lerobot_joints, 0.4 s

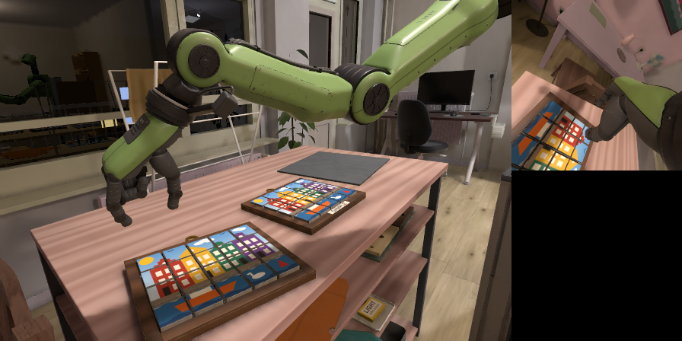R joints 51 18 56 -77 -8, 685 -383 169, -15 -25 -96, 98 -15 -12, 33, tips 15 14 124, 14 80 126, 7 44 74, -10 40 66. Torso joints 811. Base. Camera 797 17 335, -59 -76 -29, -78 62 -5
{"j1.pos": 50.6, "j2.pos": 18.2, "j3.pos": 56.3, "j4.pos": -76.7, "j5.pos": -8.5, "grip.pos": 34, "thumb_x.pos": 14.8, "thumb_y.pos": 13.7, "thumb_z.pos": 124.4, "index_x.pos": 14.4, "index_y.pos": 79.9, "index_z.pos": 125.5, "middle_x.pos": 6.6, "middle_y.pos": 43.5, "middle_z.pos": 74.0, "ring_x.pos": -10.0, "ring_y.pos": 40.3, "ring_z.pos": 65.9, "t1.pos": 810.9, "forward.pos": 0.0, "left.pos": 0.0, "turn_left.pos": 0.0}

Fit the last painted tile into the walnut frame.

{"done": true}
